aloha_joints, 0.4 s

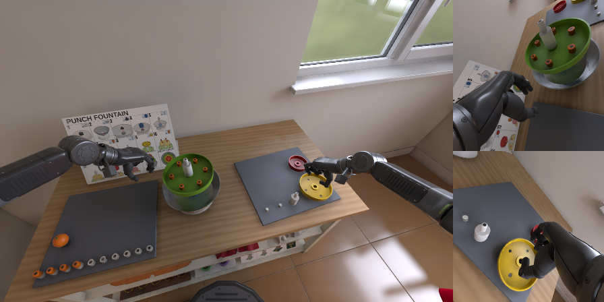R joints 47 58 -65 74 93 -39 -34, 515 -365 832, 0 1 -100, 81 58 0, 26, tips 17 19 106, 16 76 108, 6 44 75, -10 41 66, -21 39 59. L joints 58 67 -71 98 84 -44 -14, 476 306 923, 0 0 -100, -77 64 0, 38, tips 15 -21 125, 24 -74 125, 6 -73 126, -10 -40 66, -22 -39 59. Torso joints 367. Base. Head 0 46. Camera 74 0 1460, 69 0 -72, 0 -100 0
[1.007, 1.167, -1.246, 1.711, 1.468, -0.768, -0.238, 0.39, 0.015, -0.021, 0.125, 0.024, -0.074, 0.125, 0.006, -0.073, 0.126, -0.010, -0.040, 0.066, -0.022, -0.039, 0.059, 0.823, 1.009, -1.129, 1.294, 1.625, -0.682, -0.587, 0.27, 0.017, 0.019, 0.106, 0.016, 0.076, 0.108, 0.006, 0.044, 0.075, -0.010, 0.041, 0.066, -0.021, 0.039, 0.059, 0.367, 0.000, 0.000, 0.000, 0.001, 0.800]

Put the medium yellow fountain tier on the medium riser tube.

[1.007, 1.167, -1.246, 1.711, 1.467, -0.769, -0.238, 0.39, 0.015, -0.020, 0.125, 0.024, -0.074, 0.125, 0.007, -0.073, 0.125, -0.010, -0.040, 0.066, -0.021, -0.039, 0.059, 0.776, 0.944, -1.080, 1.114, 1.737, -0.697, -0.825, 0.27, 0.016, 0.018, 0.106, 0.016, 0.076, 0.108, 0.006, 0.043, 0.075, -0.010, 0.041, 0.066, -0.021, 0.039, 0.059, 0.367, 0.000, 0.000, 0.000, 0.001, 0.800]
